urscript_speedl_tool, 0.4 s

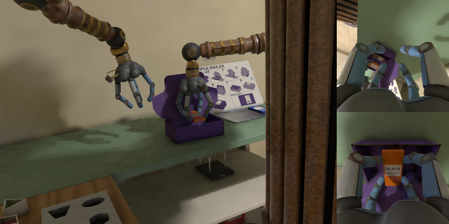R 91 349 1253, -1 100 5, -88 -3 47, 78, tips 0 -49 178, 50 0 178, 1 49 178, -49 -1 178. L -146 252 1187, 23 97 7, -97 24 -11, 65, tips 0 42 179, 42 0 179, 0 -42 179, -42 0 178. Base. Camera 1299, -2 25 97, 100 9 0

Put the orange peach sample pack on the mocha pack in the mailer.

speedl(in_tool([0.008, 0.019, 0.105, 0.04, 0.04, -0.02]), a=5) # right
rq_move(172) # right
set_thumb([0.000, 0.000, 0.000]) # right
set_index([0.000, 0.000, 0.000]) # right
set_middle([0.000, 0.000, 0.000]) # right
set_ring([0.000, 0.000, 0.000]) # right
speedl(in_tool([0.000, -0.001, 0.000, 0.00, 0.00, 0.00]), a=5) # left
rq_move(170) # left
set_thumb([0.000, 0.000, 0.000]) # left
set_index([0.000, 0.000, 0.000]) # left
set_middle([0.000, 0.000, 0.000]) # left
set_ring([0.000, 0.000, 0.000]) # left
set_base([0.000, 0.000, 0.000])
